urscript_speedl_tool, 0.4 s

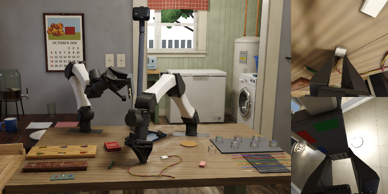R -79 212 1552, 77 -48 -41, 19 -44 88, 45. L -6 523 1286, -18 97 -18, 66 -2 -75, 22. Camera 537, 0 19 98, 100 0 0

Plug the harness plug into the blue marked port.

speedl(in_tool([0.008, -0.029, 0.000, 0.08, 0.02, 0.04]), a=5) # right
rq_move(137) # right
speedl(in_tool([-0.030, 0.002, -0.053, -0.01, -0.05, -0.04]), a=5) # left
rq_move(213) # left
